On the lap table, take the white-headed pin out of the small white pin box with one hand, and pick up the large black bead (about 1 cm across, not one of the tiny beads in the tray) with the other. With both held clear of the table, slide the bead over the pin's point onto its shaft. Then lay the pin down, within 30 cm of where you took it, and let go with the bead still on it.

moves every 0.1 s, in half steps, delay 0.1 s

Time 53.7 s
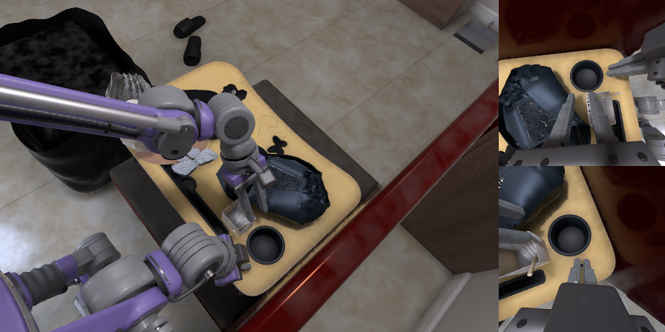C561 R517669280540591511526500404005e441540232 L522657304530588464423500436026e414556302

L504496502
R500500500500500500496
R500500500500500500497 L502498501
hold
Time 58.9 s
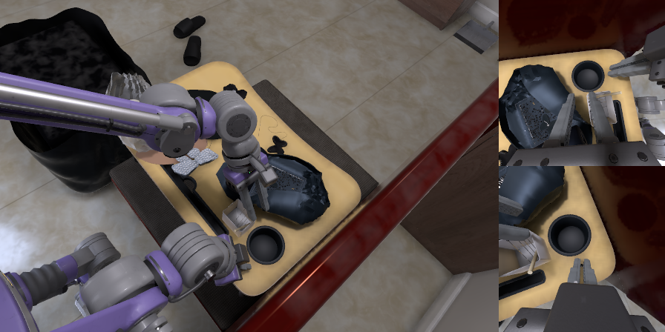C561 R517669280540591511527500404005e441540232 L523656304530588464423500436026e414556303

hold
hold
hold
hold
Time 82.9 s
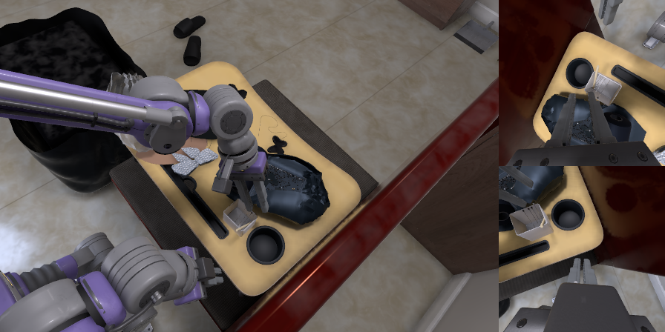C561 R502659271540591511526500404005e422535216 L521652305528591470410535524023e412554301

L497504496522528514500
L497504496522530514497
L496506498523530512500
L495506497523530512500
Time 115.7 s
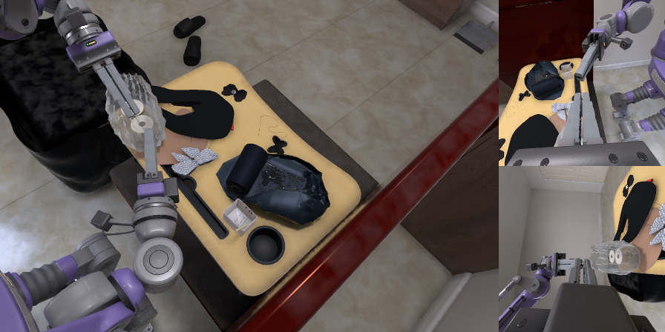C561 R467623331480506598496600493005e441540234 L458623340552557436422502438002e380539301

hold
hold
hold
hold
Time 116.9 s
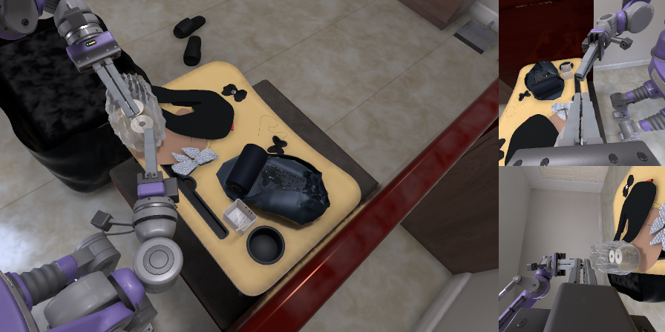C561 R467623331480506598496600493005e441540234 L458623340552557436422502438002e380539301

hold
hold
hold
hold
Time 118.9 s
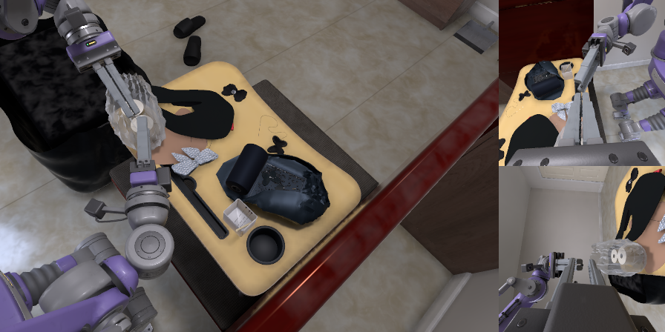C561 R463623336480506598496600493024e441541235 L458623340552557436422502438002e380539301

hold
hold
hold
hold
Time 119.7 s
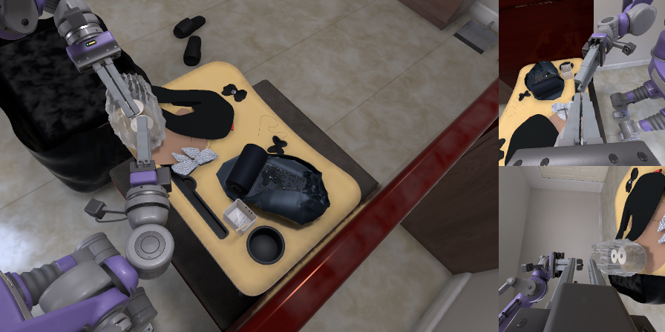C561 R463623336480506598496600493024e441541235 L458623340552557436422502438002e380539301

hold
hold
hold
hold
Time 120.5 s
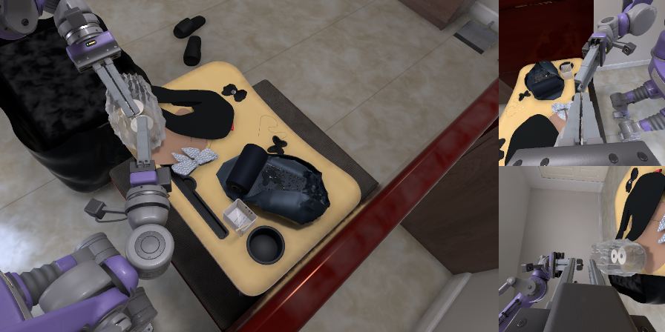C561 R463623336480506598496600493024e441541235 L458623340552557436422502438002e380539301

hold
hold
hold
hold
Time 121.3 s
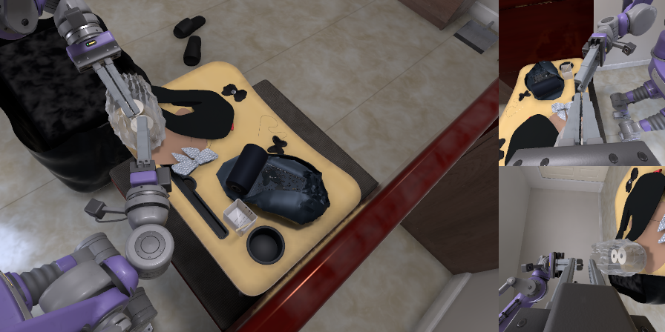C561 R463623336480506598496600493024e441541235 L458623340552557436422502438002e380539301

hold
hold
hold
hold
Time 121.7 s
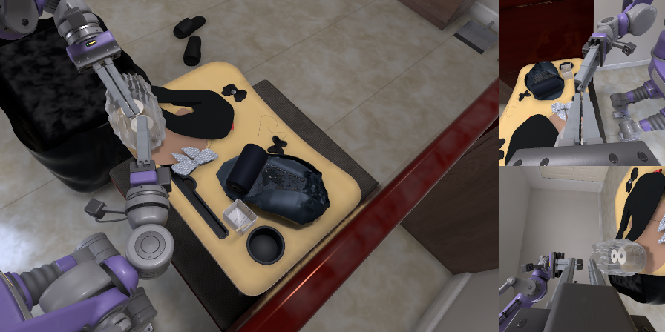C561 R463623336480506598496600493024e441541235 L458623340552557436422502438002e380539301

hold
hold
hold
hold
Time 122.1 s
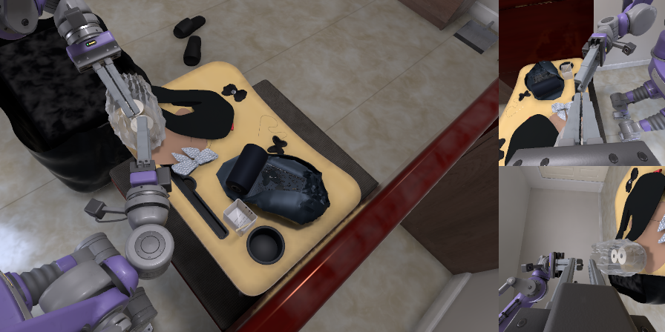C561 R463623336480506598496600493024e441541235 L458623340552557436422502438002e380539301

hold
hold
hold
hold
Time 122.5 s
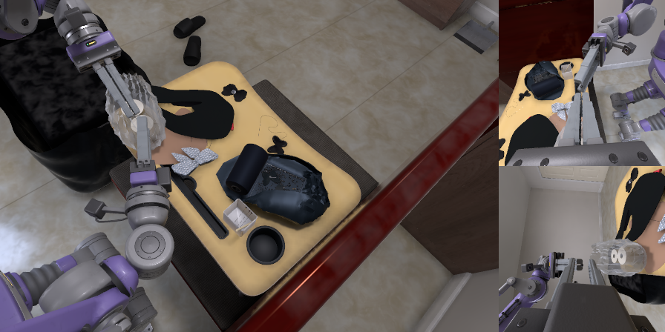C561 R463623336480506598496600493024e441541235 L458623340552557436422502438002e380539301

hold
hold
hold
hold
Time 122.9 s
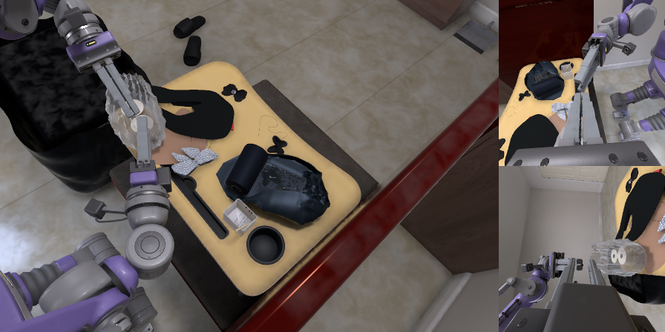C561 R463623336480506598496600493024e441541235 L458623340552557436422502438002e380539301

hold
hold
hold
hold
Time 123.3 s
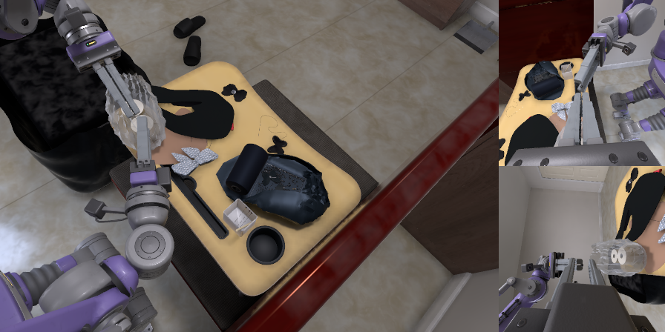C561 R463623336480506598496600493024e441541235 L458623340552557436422502438002e380539301

hold
hold
hold
hold
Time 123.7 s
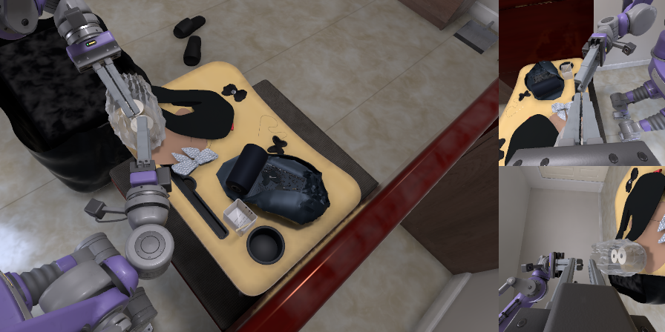C561 R463623336480506598496600493024e441541235 L458623340552557436422502438002e380539301

hold
hold
hold
hold
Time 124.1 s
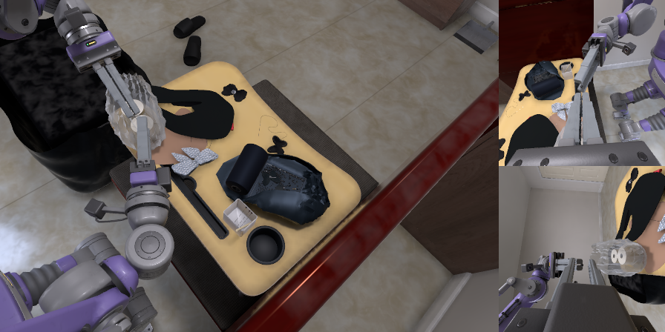C561 R463623336480506598496600493024e441541235 L458623340552557436422502438002e380539301

hold
hold
hold
hold
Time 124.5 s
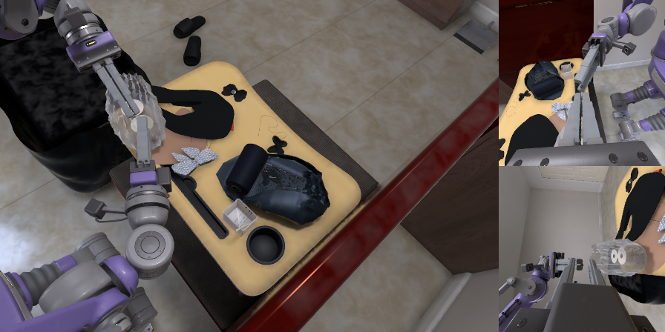C561 R463623336480506598496600493024e441541235 L458623340552557436422502438002e380539301

hold
hold
hold
hold
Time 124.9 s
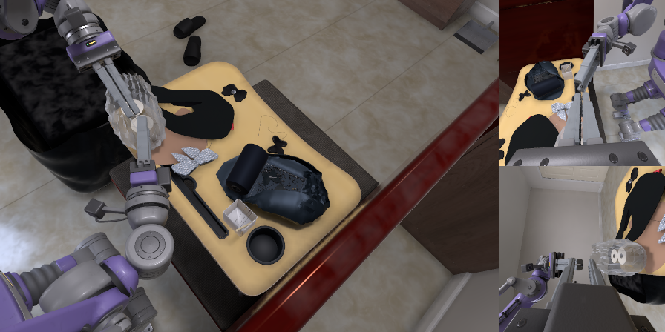C561 R463623336480506598496600493024e441541235 L458623340552557436422502438002e380539301

hold
hold
hold
hold
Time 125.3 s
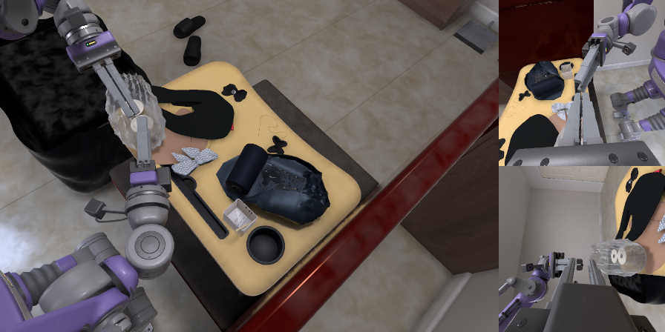C561 R463623336480506598496600493024e441541235 L458623340552557436422502438002e380539301

hold
hold
hold
hold
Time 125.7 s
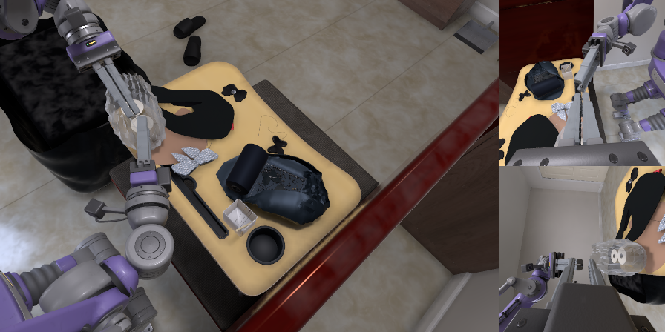C561 R463623336480506598496600493024e441541235 L458623340552557436422502438002e380539301

hold
hold
hold
hold
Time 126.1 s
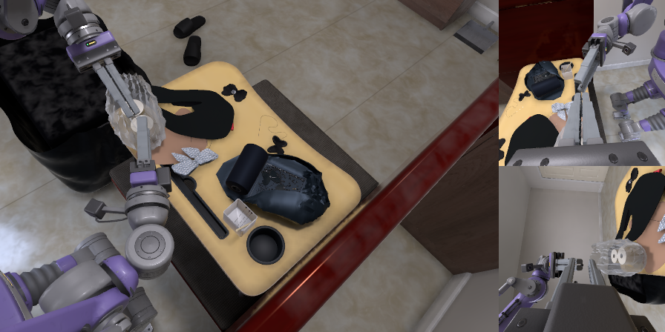C561 R463623336480506598496600493024e441541235 L458623340552557436422502438002e380539301

hold
hold
hold
hold
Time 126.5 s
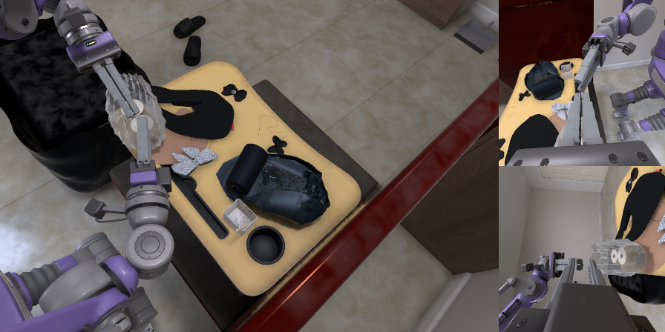C561 R463623336480506598496600493024e441541235 L458623340552557436422502438002e380539301

hold
hold
hold
hold
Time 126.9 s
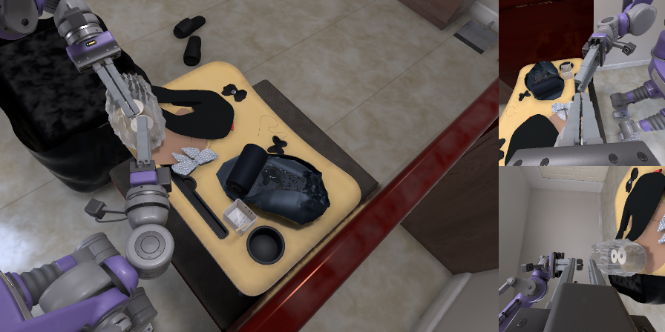C561 R463623336480506598496600493024e441541235 L458623340552557436422502438002e380539301

hold
hold
hold
hold
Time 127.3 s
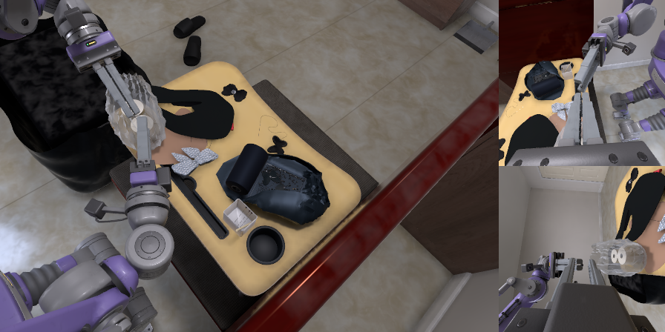C561 R463623336480506598496600493024e441541235 L458623340552557436422502438002e380539301

hold
hold
hold
hold
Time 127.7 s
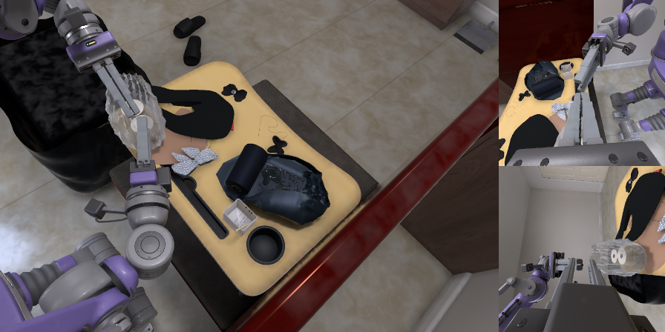C561 R463623336480506598496600493024e441541235 L458623340552557436422502438002e380539301

hold
hold
hold
hold
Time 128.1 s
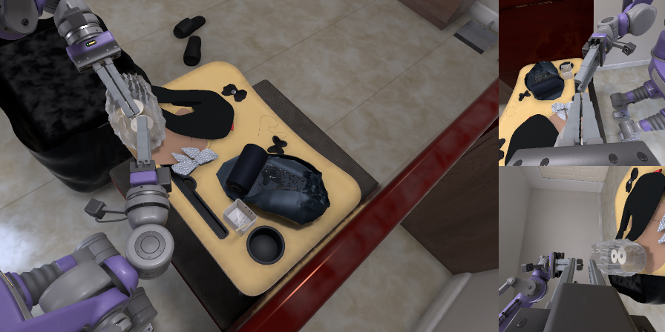C561 R463623336480506598496600493024e441541235 L458623340552557436422502438002e380539301

R507500486
R514498469
R525498443498500499500
R533500425493500496500
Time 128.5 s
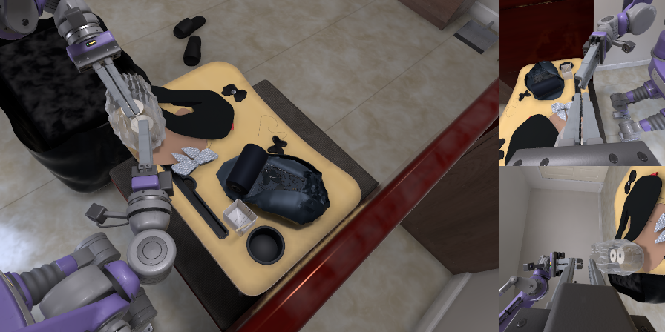C561 R466623329480506598496600493024e440540233 L458623340552557436422502438002e380539301

R534504423484502492500
R527510435475504487500 L502500496
R522512444470506484500 L508500489500498500500
R521512446468506483500 L522500475501496498500
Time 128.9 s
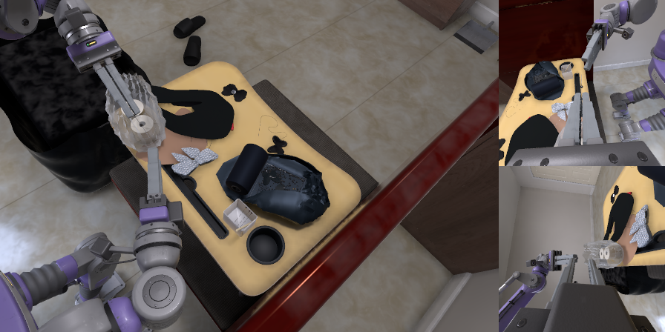C561 R471624316483521596503598480024e428536223 L458623340552557436422502438002e380539301

R521512446469506482500 L540500453501494498500
R521514446469506482500 L557500433500492500500
R521514446470506484500 L565500423498490499500
R522512444470506484500 L568500421499488497500
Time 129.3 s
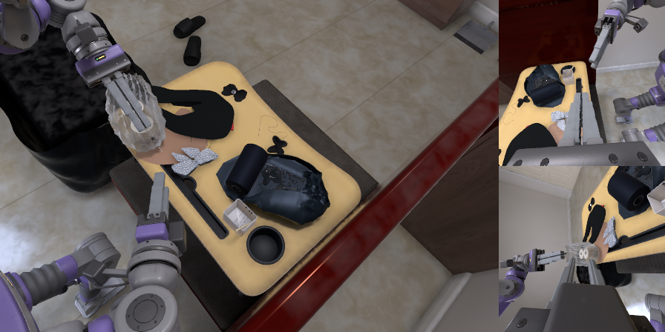C561 R476627304491544589514589457024e411535214 L468623328555557439425502434002e377537296

R522512441468506483500 L568502421499488497500
R522512437468506483500 L568504421498488499500
R519512433470506484500 L568514422498486499500
R519512429471506483500 L566528426500484500500
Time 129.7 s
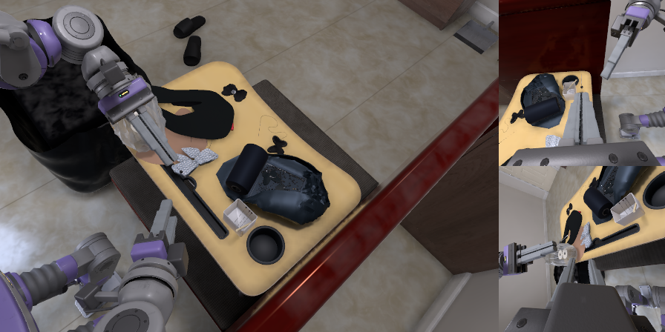C561 R480630291501564577521575437024e397538210 L482624311561556443431502428002e375537293

R518512426469504482500 L561542430500482500500
R518512426468504483500 L557552433502480501500
R520510427468506483500 L557560435502480501500
R518510431472506485500 L555564438502482501500
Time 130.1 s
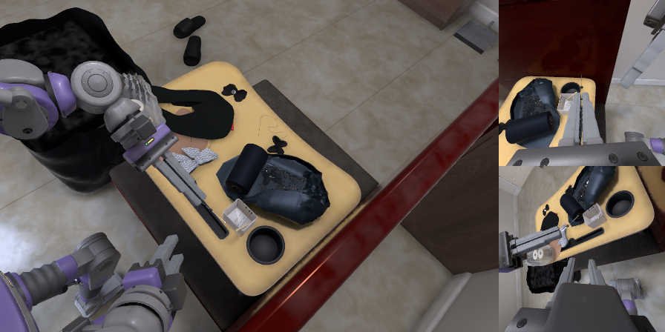C561 R484632275512579560527556422024e385542208 L495633296568556452441503419002e380538295

R514508447477504488500 L546574450502486501500
R509504466484502492500 L536586462503488504500
R506502485 L526596475
R503502495498502499500 L516596486502498505500
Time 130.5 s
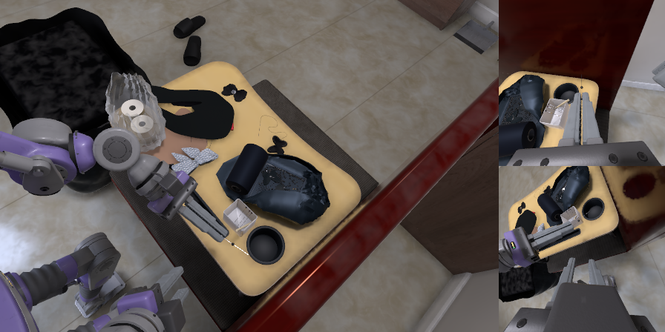C561 R487633265520586548529541414024e381544208 L505653286572557460450503414002e397544298

L510578494503500506500
L505558496505500507500
L502538496503500506500
L502526496503500504500
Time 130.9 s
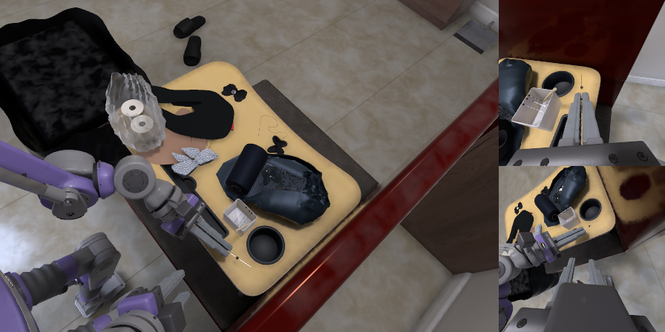C561 R487633265520586548528541413024e381544208 L507666284569561462450503414002e408551300

hold
L500504500
hold
hold
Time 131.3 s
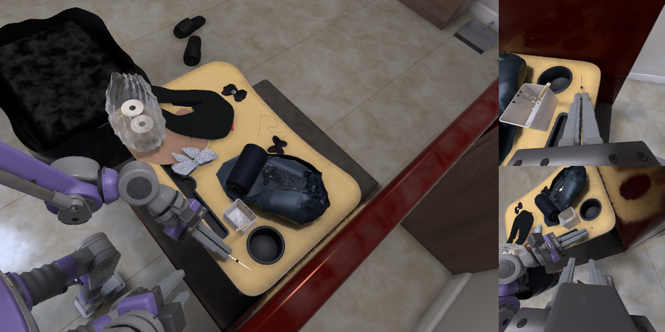C561 R487633265520586548528541413024e381544208 L507668284569562462450503414002e409552300

hold
hold
hold
hold
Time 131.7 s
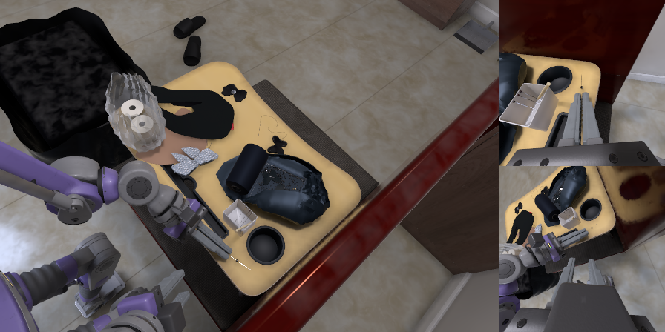C561 R487633265520586548528541413024e381544208 L507668284569562462450503414002e409552300

hold
hold
hold
hold
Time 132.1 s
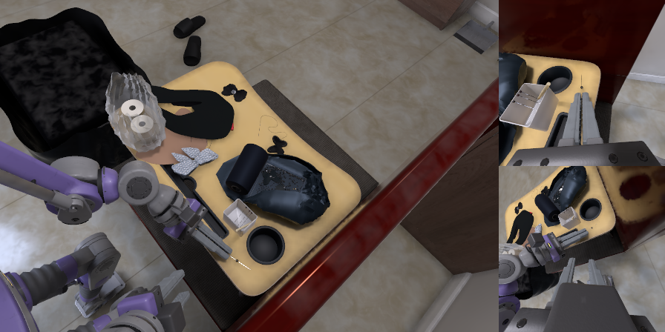C561 R487633265520586548528541413024e381544208 L507668284569562462450503414002e409552300

hold
hold
hold
hold
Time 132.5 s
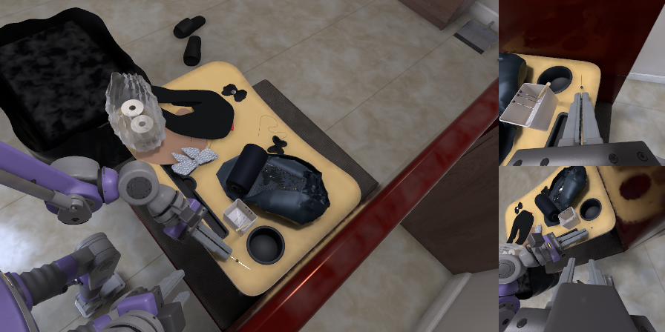C561 R487633265520586548528541413024e381544208 L507668284569562462450503414002e409552300

hold
hold
hold
hold
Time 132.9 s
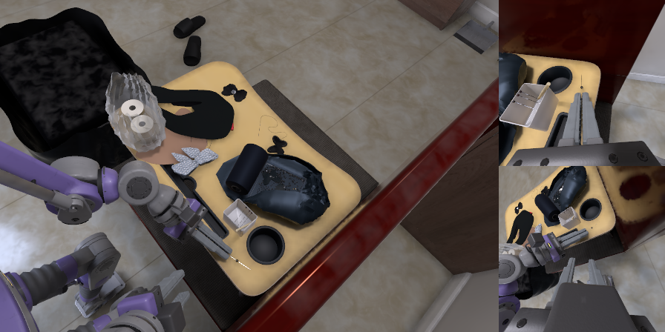C561 R487633265520586548528541413024e381544208 L507668284569562462450503414002e409552300

hold
hold
hold
hold
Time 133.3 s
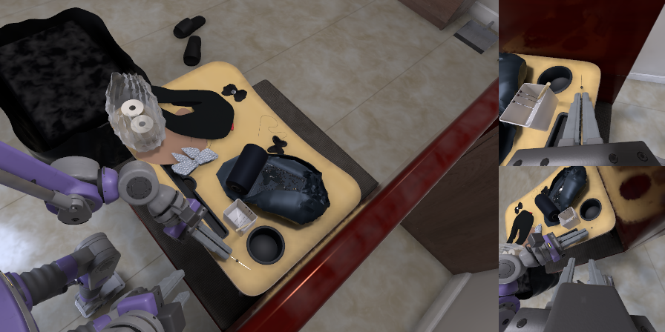C561 R487633265520586548528541413024e381544208 L507668284569562462450503414002e409552300

hold
hold
L500502500
hold
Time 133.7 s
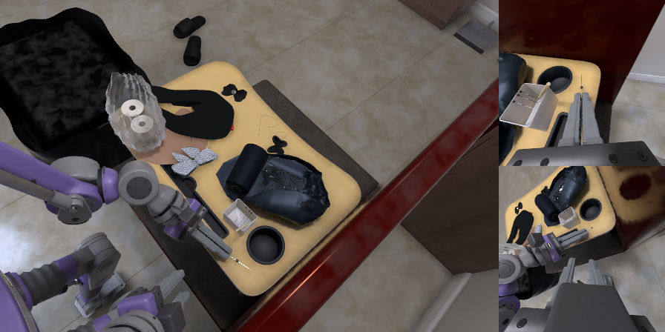C561 R487633265520586548528541413024e381544208 L507668284569562462450503414002e409552300

L500504500
hold
hold
hold
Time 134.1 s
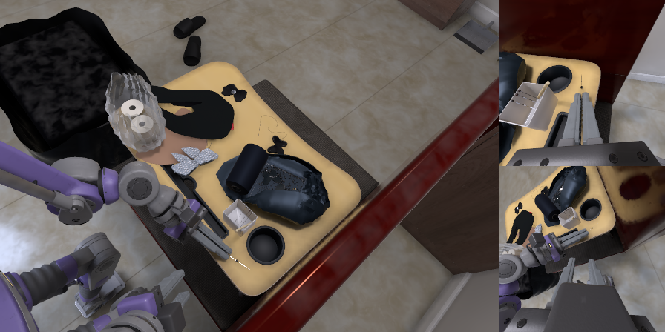C561 R487633265520586548528541413024e381544208 L507668284569562462450503414002e410552300

hold
hold
L500500500499500502512
hold
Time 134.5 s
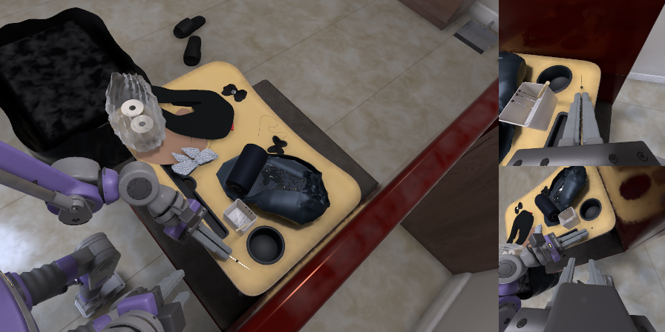C561 R487633265520586548528541413024e381544208 L507668284569562462450503414002e410552300

hold
hold
hold
L499490502
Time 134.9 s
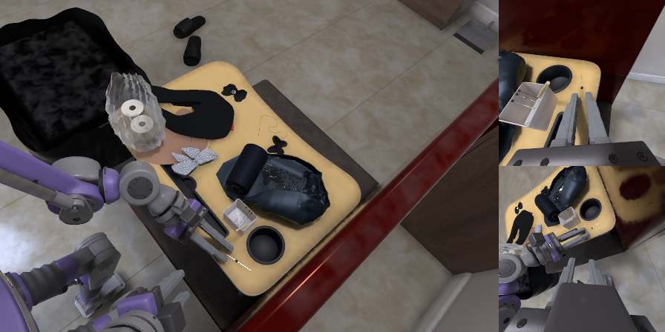C561 R487633265520586548528541413024e381544208 L507668284568562462450503414014e410552300

L495476504502500501506
L485454512503502506500
L471434521507504513507
L462420530509504518500
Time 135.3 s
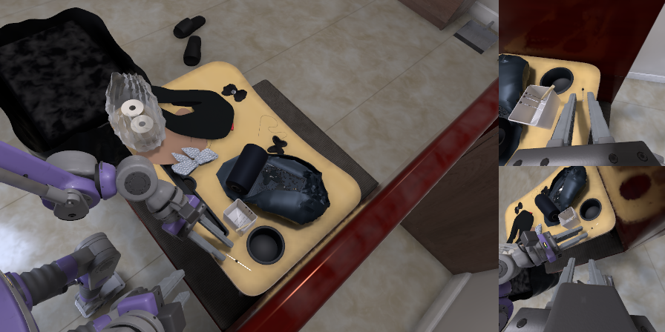C561 R487633265520586548528541413024e381544208 L505661286566565462449503414026e399545298

L459414531509504521503
L466428525507502517500
L477452518505502512500
R500500500 L490476511
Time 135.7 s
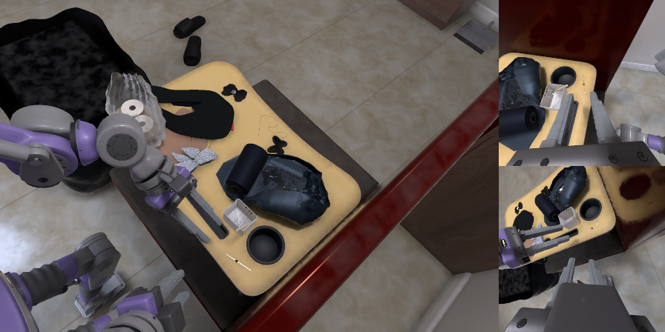C561 R487633265520586548528541413024e381544208 L497645292556575465447501416030e382538294

L496492503501500503500
hold
hold
L502500501
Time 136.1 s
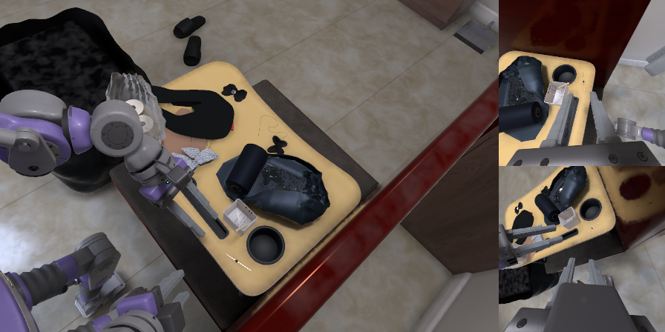C561 R487633265520586548528541413024e381544208 L496643293554577466446500416030e381538294

hold
hold
hold
hold
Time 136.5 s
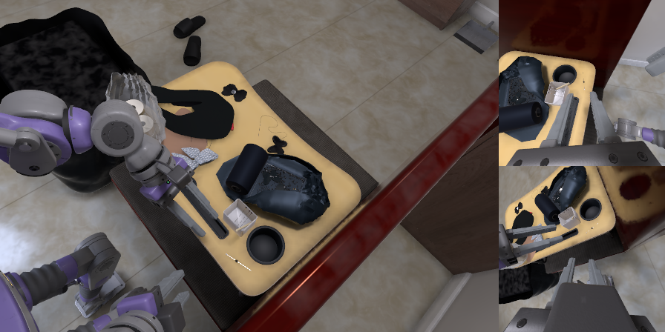C561 R487633265520586548528541413024e381544208 L496643293554577466446500416030e381538294

hold
hold
hold
hold
